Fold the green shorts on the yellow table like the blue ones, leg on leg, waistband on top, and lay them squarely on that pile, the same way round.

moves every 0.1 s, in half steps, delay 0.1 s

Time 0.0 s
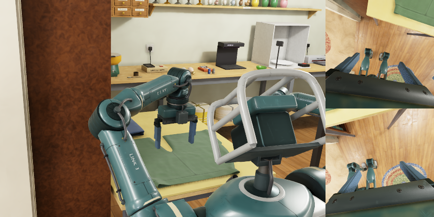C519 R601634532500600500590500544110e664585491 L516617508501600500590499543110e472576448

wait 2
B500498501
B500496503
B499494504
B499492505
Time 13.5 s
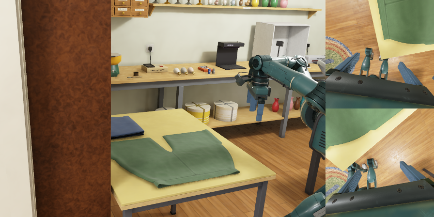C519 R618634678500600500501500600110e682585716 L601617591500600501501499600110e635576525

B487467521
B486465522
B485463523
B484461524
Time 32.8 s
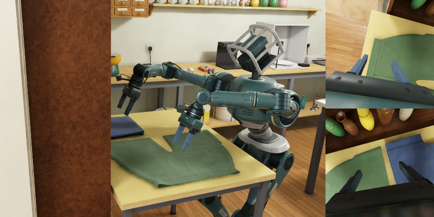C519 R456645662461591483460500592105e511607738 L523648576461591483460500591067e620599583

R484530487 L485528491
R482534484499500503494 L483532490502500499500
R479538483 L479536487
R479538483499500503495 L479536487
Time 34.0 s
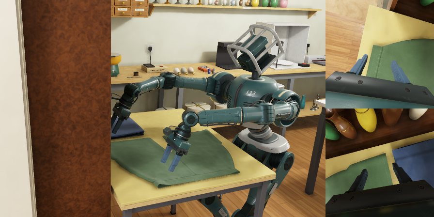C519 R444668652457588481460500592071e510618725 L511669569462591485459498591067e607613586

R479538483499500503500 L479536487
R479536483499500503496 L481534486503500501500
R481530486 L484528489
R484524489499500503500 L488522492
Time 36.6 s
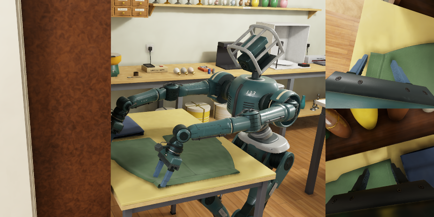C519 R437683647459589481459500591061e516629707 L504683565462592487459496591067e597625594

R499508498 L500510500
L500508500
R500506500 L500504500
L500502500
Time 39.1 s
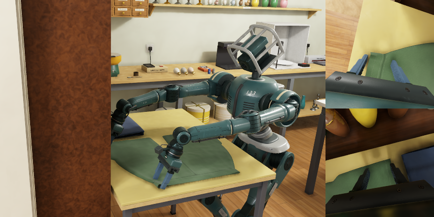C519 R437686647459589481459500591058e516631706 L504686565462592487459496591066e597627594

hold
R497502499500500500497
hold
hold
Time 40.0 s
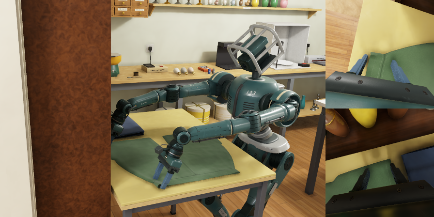C519 R436686647458589481459500591058e516631706 L504686565462592487459496591067e597627594

hold
R500508500499500498497
hold
hold
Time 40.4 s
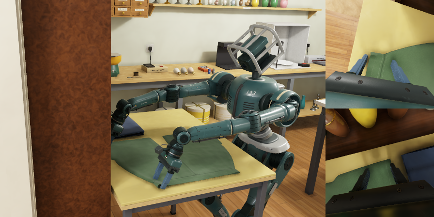C519 R436686647458589481459500591058e516631706 L504686565462592487459496591067e597627594

R500508500500500500497 L500506500501502497494
hold
R501508497 L499506503499500498500
hold
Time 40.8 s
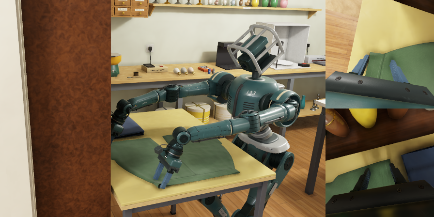C519 R436686647458589482459500591055e516631707 L504686566462592488460496591061e596627595

R501508497499500498497 L500506500499500498495
R501508497
R503508497501500497495 L499506498499500498495
R504508494 L498506501
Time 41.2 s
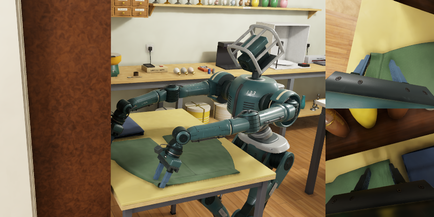C519 R436686647458589482460500591049e516631706 L504686566463592488460496591052e596627595

R504508494499500498496 L498506501499500498496
R504508494 L499506503
R502508495499500498496 L499506503498500501494
L499506503
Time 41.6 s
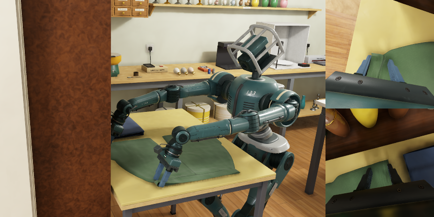C519 R437686646458589482460500592041e517631705 L504685567463592488460496591044e595627595

R503508492499498498495 L500506500499500498496
L498506501
R502508495500500500495 L498506501499500498495
R504508494 L497506503
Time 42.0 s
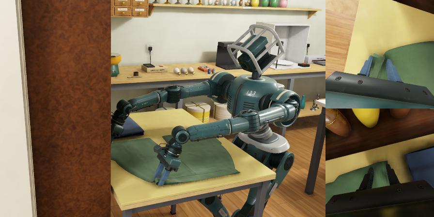C519 R437686645458589481459500591032e518631703 L503685568463592488460496591034e596627595

R504508494499500498496 L499506503499500498495
R502508495 L497506503
R502508495499500498496 L498506501500500500495
R504508494 L499506503
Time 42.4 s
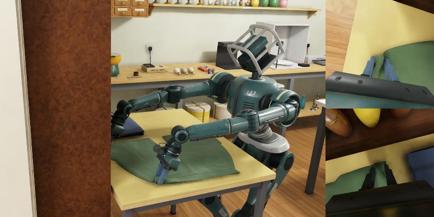C519 R438686644458589481460500591024e518631702 L503685569463592488460496591025e595626596

R502508495502500499495 L500506500499500498495
R502508495 L499506503499500498500
R502508495500500500495 L499508503499500498495
R502508495 L497508503
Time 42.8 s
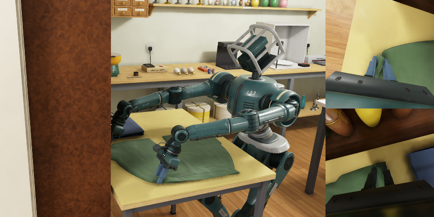C519 R438686643458589482460500591015e520632699 L503685569463592488460496591016e595626596

R501506497499500498493 L497508503499500498492
R502506495501500497493e516502476 L497508503500500500492
R501508497502500499495e518506472 L499508503500500500494
R500506496500500500495e510504487 L499508503500500500495
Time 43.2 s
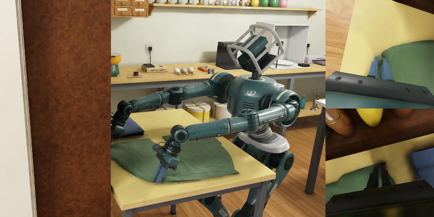C519 R438686643458589482460500591009e521632698 L502685570463592487460496591010e595626596

R501508497e499502503
hold
hold
L498508501499500498490
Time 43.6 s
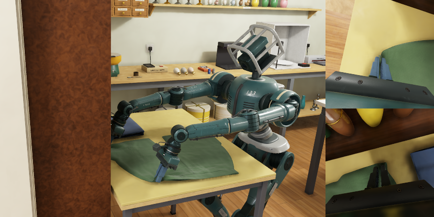C519 R438686642458589481460500592009e522632697 L502685570462592487460496591006e595626596

hold
hold
hold
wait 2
R504504498e493502509 L500506500
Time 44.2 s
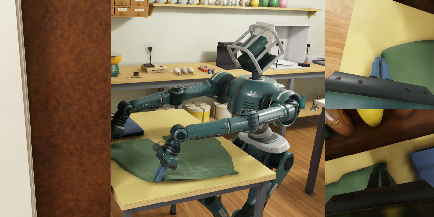C519 R438686642458589481460500592009e522632697 L502685570463592487460497591005e595626596

R504498500501498497500e486496517 L501502502
R505490502501500497500e483490521 L502498504501500497500
R509482505503500497500 L503492503
R511472506502500495500 L506484504501500497500
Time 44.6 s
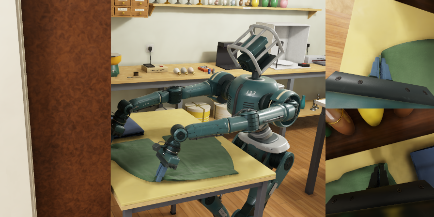C519 R439685642459590482459500591004e520631700 L503685571464592487459497591005e595626596

R513464505502500495500 L508478503500500496500
R518458505502500495500 L509474505499500494500
R521452508504500494500 L509472505499500494500
R523448512503500492500 L511470506499500494500
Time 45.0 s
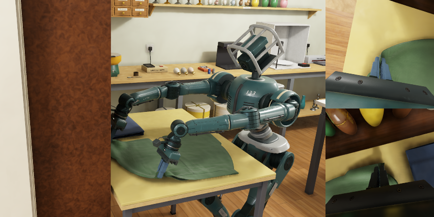C519 R442677644463591483459500591004e517626705 L504680572467593487460498591005e596623596

R524444509503500492500 L511468506499500494500
R526442510503500492500 L514468507501500493500
R529442511503500492500 L514470507501500493500
R532444512503500492500 L516470506502500495500
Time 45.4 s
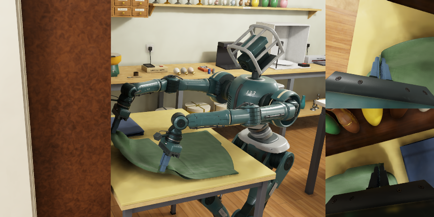C519 R448665646468594486459500591004e515619710 L507674573471595488460500591005e596619595

R532444514503500492500 L516472506502500495500
R534444513505500491500 L516472506503500492500
R535446515505500491500 L517472508503500492500
R538448516503500492500 L517474510503500492500
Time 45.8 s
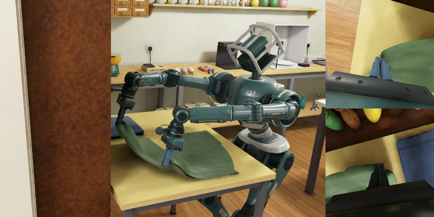C519 R455653649473596488460500592004e514612714 L510668575476596489460500592005e597615595

R538448518503500492500 L518474507501500493500
R540448517503500492500 L517476510501500493500
R542452517503500492500 L518476507504500494500
R541454519505500491500 L518478507504500494500
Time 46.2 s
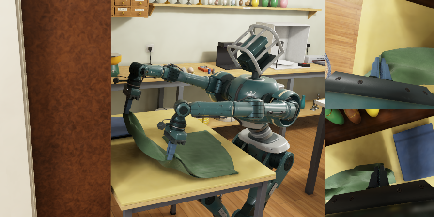C519 R463642652478597490460500592004e514607719 L514662577480598491460500592005e599612594

R541456519505500491500 L518480507503500492500
R543460518505500491500 L519480509503500492500
R544462520502500490500 L519480509503500492500
R546464519502500490500 L519482509503500492500
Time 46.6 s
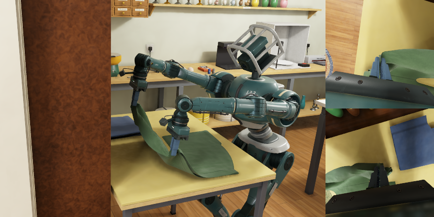C519 R472633656484598493460500592004e515602723 L518658578485599494460500592005e600609594

R546464519505500491500 L519482509503500492500
R543470518505500491500 L518482507503500492500
R538472518503500492500e505480515 L516484506503500492500
R533476516503500492500 L514488507502500495500
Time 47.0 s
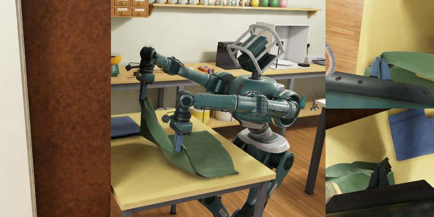C519 R481626660490599495460500592004e515598727 L522654580491600496460500592005e601607594

R531478515504500494500 L513490505502500495500
R526484510502500495500e507482510 L512492503e504488500
R519488509502500495500e509480511 L508494503501500497500
R514490507e508484508 L505494502501500497500
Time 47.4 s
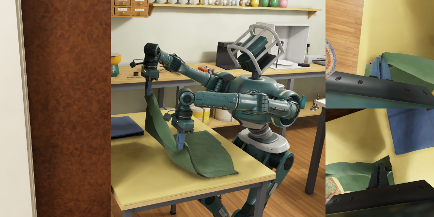C519 R487622663494600497460500592004e516595729 L524652581494600497460500592005e601605594

R509494505e504488505 L503496501
R503498503 L501498502
hold
hold
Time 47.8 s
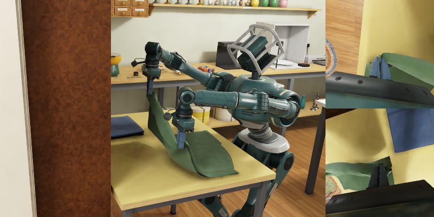C519 R489621664495600498460500592004e517592731 L525651581495600498460500592005e601604594

hold
R500498500
hold
hold
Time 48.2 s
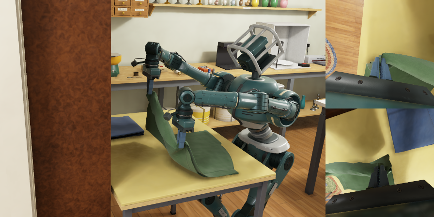C519 R489621663495600498460500592004e517592731 L525651581495600498460500592005e602604594

hold
hold
hold
hold
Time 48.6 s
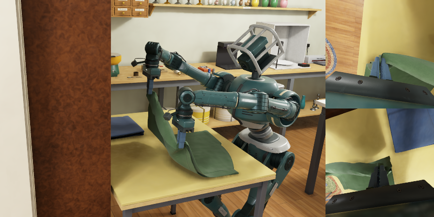C519 R489621663495600498460500592004e517592731 L525651581495600498460500592005e602604594

B499500500
R500500500 B492502500
B478505500
B462508500
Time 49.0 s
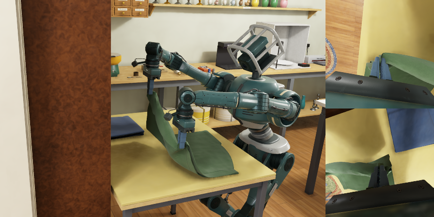C519 R490621664496600498460500592004e518592731 L526652582495600498460500592005e603604595

L505496502 B450511500
B444512500
B445512500
B451510500
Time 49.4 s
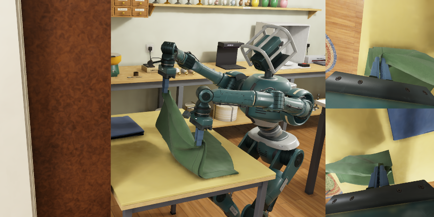C519 R510621673495600498460500592004e536592739 L547651591495600498460500592005e620604602

B463508500
B478505500
hold
hold
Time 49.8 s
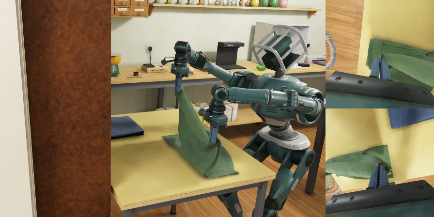C519 R524620679495600497460500592004e552592746 L560651597495600498460500592005e636604609

hold
hold
hold
hold
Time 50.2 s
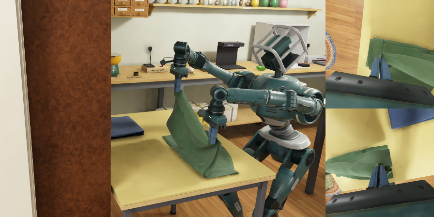C519 R523621678495600498460500592004e551592746 L559651596495600498460500592005e636604609

hold
hold
hold
hold
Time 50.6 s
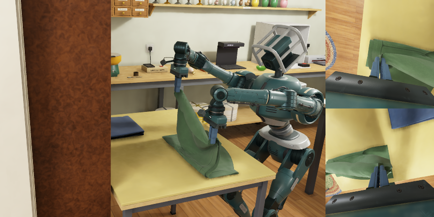C519 R523621678495600498460500592004e552592746 L559651596495600498460500592005e636604609

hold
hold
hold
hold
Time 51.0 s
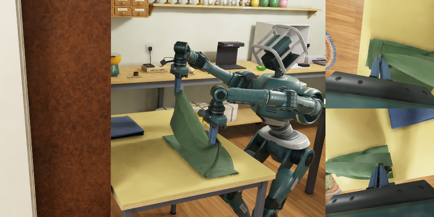C519 R523621678495600498460500592004e552592746 L559651596495600498460500592005e636604609

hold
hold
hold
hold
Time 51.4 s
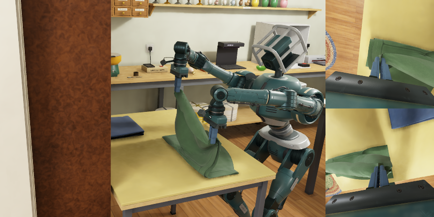C519 R523621678495600498460500592004e552592746 L559651596495600498460500592005e636604609

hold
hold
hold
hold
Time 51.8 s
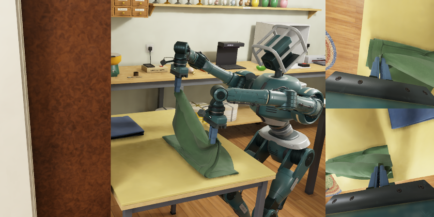C519 R523621678495600498460500592004e552592746 L559651596495600498460500592005e636604609

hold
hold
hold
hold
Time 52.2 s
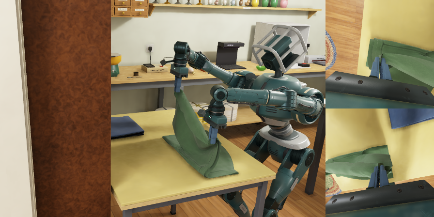C519 R523621678495600498460500592004e552592746 L559651596495600498460500592005e636604609

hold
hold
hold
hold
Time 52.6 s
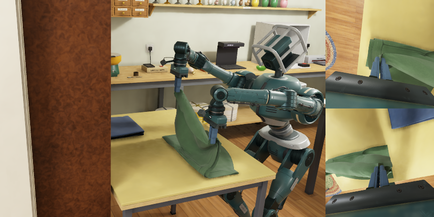C519 R523621678495600498460500592004e552592746 L559651596495600498460500592005e636604609

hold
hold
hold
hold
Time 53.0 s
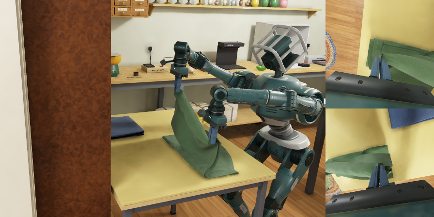C519 R523621678495600498460500592004e552592746 L559651596495600498460500592005e636604609

R495500498 L497500499
R489500494
R479502492 L495502498
R473502488499500503500 L491504495498500501500
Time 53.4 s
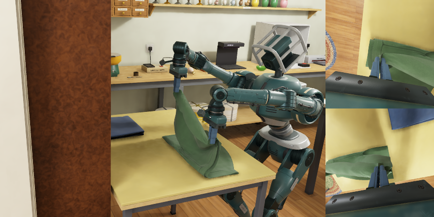C519 R521621678495600498460500592004e552592744 L559652596495600498460500592005e635604609

R468504486 L489506496499500503500
R466506487499500503500 L489506496499500503500
R468506486 L491506493499500503500
R471506489499500503500 L489506496
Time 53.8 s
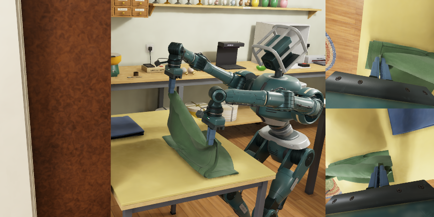C519 R514622675494600497460500592004e552593739 L557653595494600497460500592005e634605610

R476508491 L491508495499500503500
R479510492499500503500 L492508497
R482512493 L494508496498500501500
R485512496499500503500 L492510497498500501500
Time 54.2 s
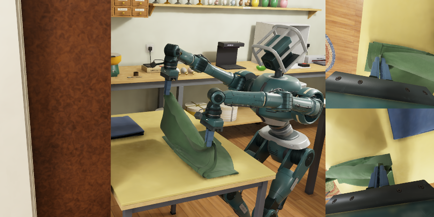C519 R510624673493600496460501592004e553594734 L555654594492600497460500592005e633607611

R488516497 L494510496
R490518498501500502500 L495512498499500503500
R491520500501500502500 L495512498
R496516500 L497510497
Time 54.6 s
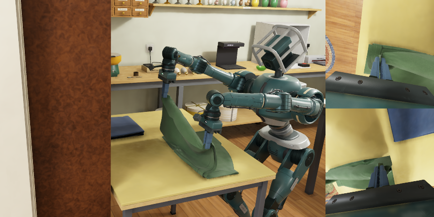C519 R507628672491600496460500592004e553596733 L553657594491600496460500592005e632608612

R496512502 L497506499
R498508501498500501500 L500506500
hold
hold
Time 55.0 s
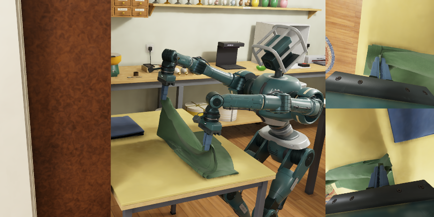C519 R506630672491599495460500592004e552597734 L553658594491600496460500592005e631609612

hold
hold
hold
R500498500
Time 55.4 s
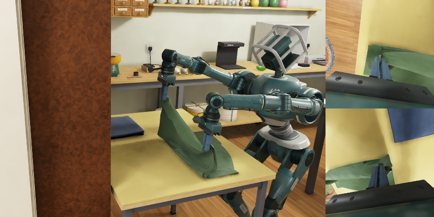C519 R506630672491599495460501592004e551598735 L553658594491600496460500592005e631609612

hold
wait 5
R499498498501500502500 L495498498499500503500
R497498497 L489496496498500505500
R495496498500500504500 L484494494495500509500
